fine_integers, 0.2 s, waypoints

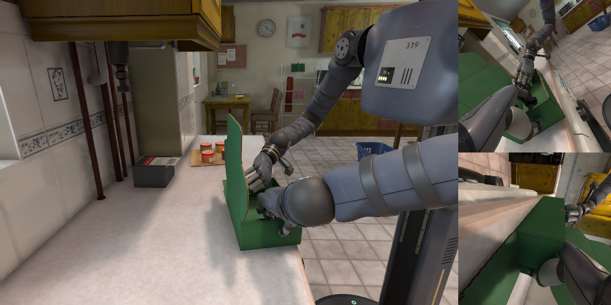R 489 -113 945, 84 -6 -53, 7 100 1, 0, tips 15 41 124, 21 53 126, 4 53 125, -12 53 120, -28 51 109. L 455 96 963, -3 -31 -95, 9 95 -31, 22, tips 16 -32 122, 24 -69 125, 7 -69 125, -10 -41 62, -21 -40 56. Base. Camera 680 547 1305, -22 -92 -32, -97 24 -1
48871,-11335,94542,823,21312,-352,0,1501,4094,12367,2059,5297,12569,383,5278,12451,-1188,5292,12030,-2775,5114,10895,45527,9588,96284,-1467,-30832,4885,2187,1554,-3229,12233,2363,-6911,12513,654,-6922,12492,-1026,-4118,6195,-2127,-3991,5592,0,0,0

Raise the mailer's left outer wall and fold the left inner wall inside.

48866,-11539,93574,716,21050,-351,0,1924,6970,10942,1940,3408,11674,444,4579,12088,-1208,5214,11991,-2771,5119,10894,45720,9708,96268,-1434,-30841,4892,349,1603,-3821,12138,2265,-6109,12414,600,-6203,12305,-1025,-4115,6093,-2101,-4032,5544,-2,0,-4
